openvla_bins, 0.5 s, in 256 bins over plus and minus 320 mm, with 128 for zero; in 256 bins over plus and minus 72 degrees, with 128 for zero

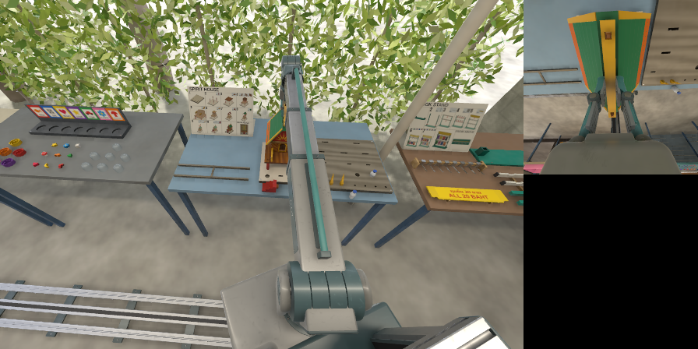R 117 -305 1005, 0 62 79, 100 6 -5, 15. Base. Camera 909, 0 -61 -79

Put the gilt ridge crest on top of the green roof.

128 130 130 128 128 128 0 128 128 128
